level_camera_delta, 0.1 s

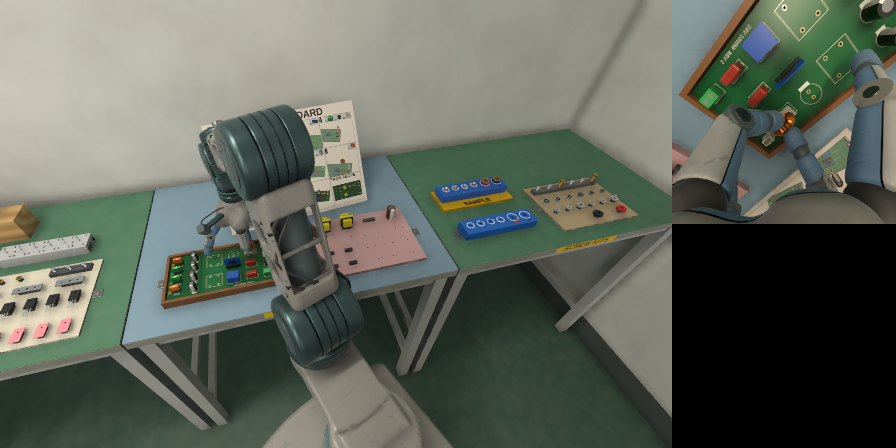R -227 620 544, 0 100 0, -25 0 97, 6, tips 0 -13 157, 97 0 156, 0 13 158, -101 0 155. Base. Head -37 45. Camera 1436, 0 71 70, 100 0 0

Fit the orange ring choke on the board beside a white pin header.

R500503500500500500494t500507497i500500500m500491495r500500500 B500500500 E501500
